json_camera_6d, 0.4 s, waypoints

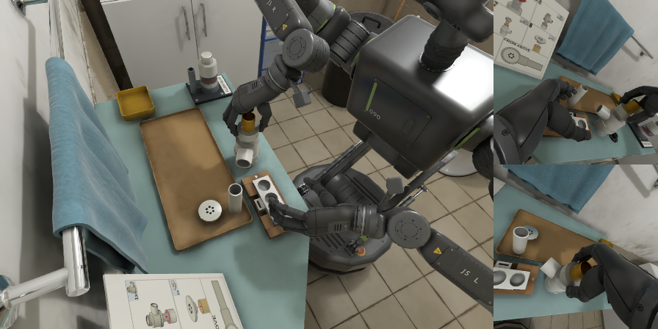R 4 -88 660, -3 57 82, -100 3 -5, 45, tips 12 17 124, 24 77 125, 5 77 125, -10 43 56, -22 42 51. L 98 62 591, -55 -45 70, 82 -45 35, 85, tips 15 3 124, 21 -96 126, 4 -97 126, -13 -97 122, -28 -97 106. Base. Camera 1392, 4 -57 -82
{"right": {"position": [0.004, -0.088, 0.660], "rotation": [0.051, 0.821, -0.569, -0.998, 0.026, -0.052], "gripper": 0.045, "thumb": [0.012, 0.017, 0.124], "index": [0.024, 0.077, 0.125], "middle": [0.005, 0.077, 0.125], "ring": [-0.010, 0.043, 0.056], "little": [-0.022, 0.042, 0.051]}, "left": {"position": [0.098, 0.062, 0.591], "rotation": [-0.156, -0.770, -0.619, 0.822, -0.449, 0.351], "gripper": 0.085, "thumb": [0.015, 0.003, 0.124], "index": [0.021, -0.096, 0.126], "middle": [0.004, -0.097, 0.126], "ring": [-0.013, -0.097, 0.122], "little": [-0.028, -0.097, 0.106]}, "base": [0.000, 0.000, 0.000]}

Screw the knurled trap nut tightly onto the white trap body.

{"right": {"position": [0.004, -0.089, 0.661], "rotation": [0.787, 0.518, -0.334, -0.616, 0.642, -0.456], "gripper": 0.030, "thumb": [0.017, 0.058, 0.110], "index": [0.022, 0.056, 0.121], "middle": [0.005, 0.057, 0.119], "ring": [-0.010, 0.043, 0.056], "little": [-0.022, 0.042, 0.051]}, "left": {"position": [0.097, 0.061, 0.591], "rotation": [-0.157, -0.770, -0.618, 0.822, -0.449, 0.351], "gripper": 0.085, "thumb": [0.016, 0.004, 0.124], "index": [0.021, -0.097, 0.126], "middle": [0.004, -0.097, 0.126], "ring": [-0.012, -0.097, 0.122], "little": [-0.027, -0.097, 0.106]}, "base": [0.000, 0.000, 0.000]}
